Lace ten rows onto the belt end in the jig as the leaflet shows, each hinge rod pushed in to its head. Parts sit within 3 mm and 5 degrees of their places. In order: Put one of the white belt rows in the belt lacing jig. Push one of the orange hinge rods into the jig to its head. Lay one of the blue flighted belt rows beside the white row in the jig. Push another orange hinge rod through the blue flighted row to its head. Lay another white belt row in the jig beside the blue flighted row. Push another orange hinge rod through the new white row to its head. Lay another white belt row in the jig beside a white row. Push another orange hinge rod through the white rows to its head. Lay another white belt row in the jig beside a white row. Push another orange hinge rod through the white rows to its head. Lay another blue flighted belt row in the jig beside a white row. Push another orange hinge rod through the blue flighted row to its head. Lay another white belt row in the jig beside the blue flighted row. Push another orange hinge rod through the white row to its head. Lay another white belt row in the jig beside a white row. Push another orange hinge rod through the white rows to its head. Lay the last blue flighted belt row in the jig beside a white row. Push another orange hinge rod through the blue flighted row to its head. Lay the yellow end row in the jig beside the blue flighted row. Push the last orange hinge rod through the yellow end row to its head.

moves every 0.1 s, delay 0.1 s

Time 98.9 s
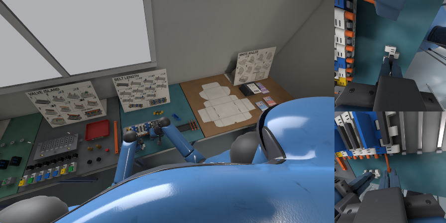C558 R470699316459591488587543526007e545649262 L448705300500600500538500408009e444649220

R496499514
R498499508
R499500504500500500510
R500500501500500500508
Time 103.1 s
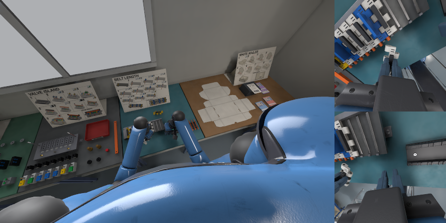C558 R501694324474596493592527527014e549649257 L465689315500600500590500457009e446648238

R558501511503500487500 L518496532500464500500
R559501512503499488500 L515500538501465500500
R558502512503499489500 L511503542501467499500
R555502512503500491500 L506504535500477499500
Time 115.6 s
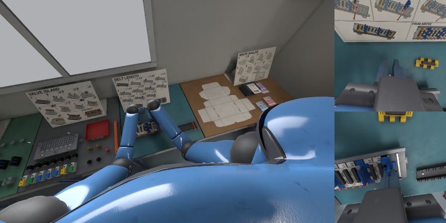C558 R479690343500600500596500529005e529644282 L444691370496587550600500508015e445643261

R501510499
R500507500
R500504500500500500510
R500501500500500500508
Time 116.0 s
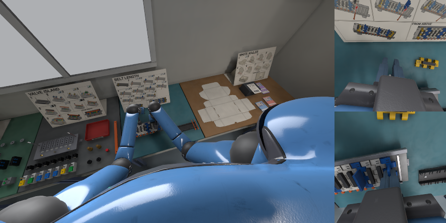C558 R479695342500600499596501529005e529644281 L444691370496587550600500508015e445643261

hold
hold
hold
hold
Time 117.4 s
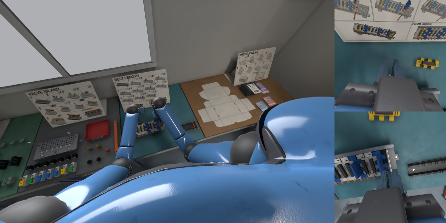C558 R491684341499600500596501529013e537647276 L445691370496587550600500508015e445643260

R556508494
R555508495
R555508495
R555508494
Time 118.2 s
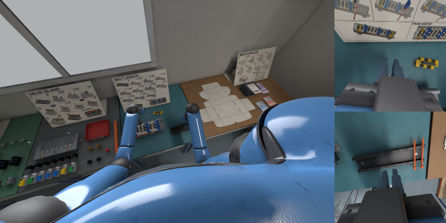C558 R540690337500600500596500529013e548649258 L444691370496587550600500508015e445643261

R534510497
R520510499
R509507499
hold
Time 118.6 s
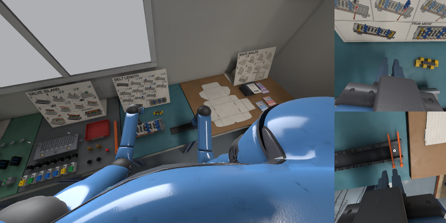C558 R553695336500600500596500529013e547649257 L444691370496587550600500508015e445643261

hold
hold
R504509497
R507518494
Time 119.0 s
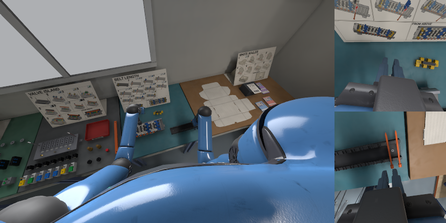C558 R554695336500600500596500529013e547649256 L444691370496587550600500508015e445643261

R505519495
R502515498
R501509499
R500504500
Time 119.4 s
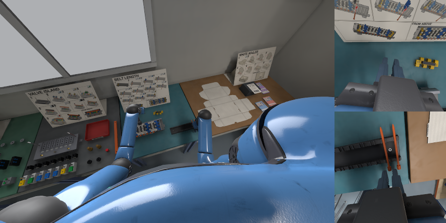C558 R555703334500600500596500529013e547649254 L444691370496587550600500508015e445643261

hold
hold
R500499500500500500487
hold
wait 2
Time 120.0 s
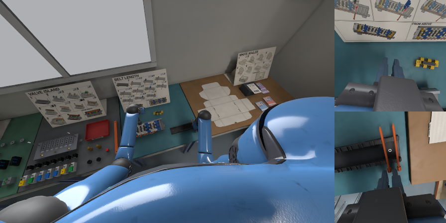C558 R555704334500600500596500529013e547649254 L444691370496587550600500508015e445643261

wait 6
R500500499
hold
hold
hold
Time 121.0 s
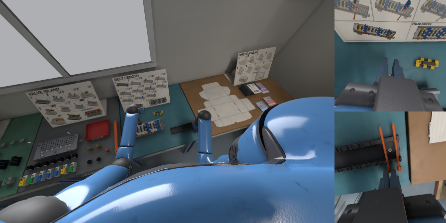C558 R555704334500600500596500529007e547649254 L444691370496587550600500508015e445643261

R498492498
R493485496500500501500
R479486488499500503500
R465490480499500504500
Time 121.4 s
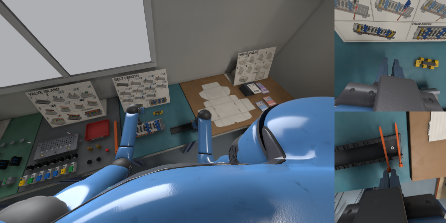C558 R553700332499600500596501529007e547649253 L444691370496587550600500508015e445643260

R454494475498500507500
R447497472497500510500
R445499472496500512500
R444500472496500514500
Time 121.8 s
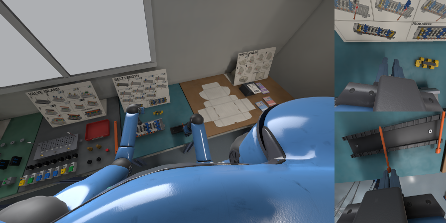C558 R529697319486599496595515528007e550648244 L444691370496587550600500508015e445643261

R443500473496500514500
R443500474497500514500
R442501476497500513500
R443502478497500511500
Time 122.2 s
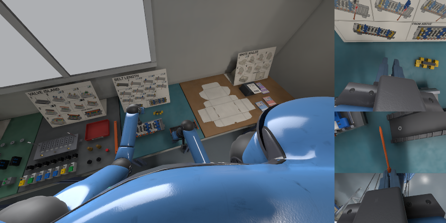C558 R504698308468594491590534527007e556647240 L444691370496587550600500508015e445643261

R450502487497500508500
R461501496498500506500
R475501503
R488500508
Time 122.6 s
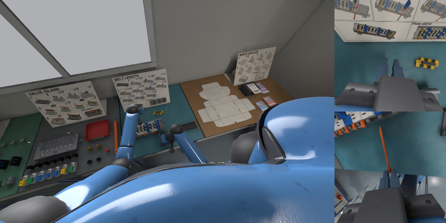C558 R488698304460591488587541526007e557647245 L444691370496587550600500508015e445643261

R496500510
R498499509
hold
R499500501
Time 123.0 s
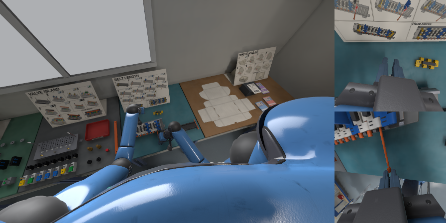C558 R485698308460591488587542526007e555648249 L444691370496587550600500508015e445643261

hold
hold
R498500508
R496500516
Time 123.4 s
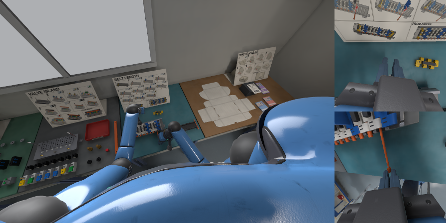C558 R485698309460591488587542526007e554648250 L444691370496587550600500508015e445643261

R494499522
R493499525
R493500527
R493500526
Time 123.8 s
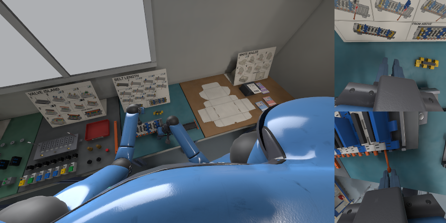C558 R482698320460591488587542526007e548649259 L444691370496587550600500508015e445643260

R494500521
R496500515
R498499508
R499499503500500500510
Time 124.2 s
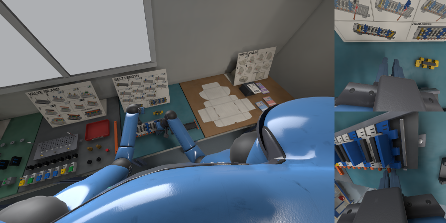C558 R480698327460591488587542526007e544649265 L444691370496587550600500508015e445643260

R500500500500500500508
R500500499
hold
R501500499500500500500
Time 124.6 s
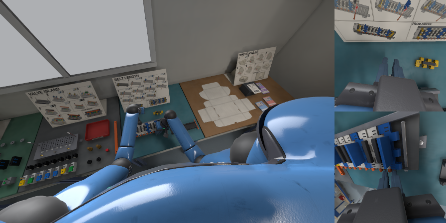C558 R479698327459591488587542526014e544649265 L444691370496587550600500508015e445643261

hold
R503501500
hold
hold
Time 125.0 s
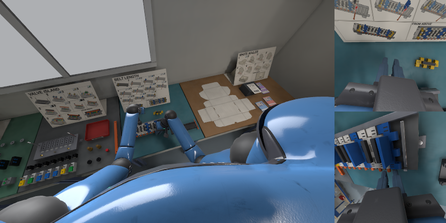C558 R480698327459591488587542526015e544649265 L444691370496587550600500508015e445643260

hold
hold
hold
R505495496 L510500503500500500539
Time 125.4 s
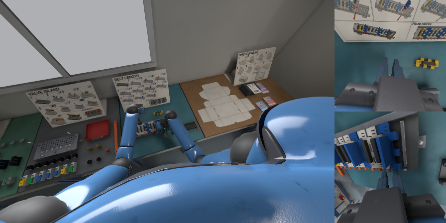C558 R480698327460591488587542526015e544649265 L445691370496587550600500508015e445643261

R513491493500500499500 L522501506
R528491495501500498500 L537502509
R541493499502500496500 L549502513
R550496503502500493500 L554503514
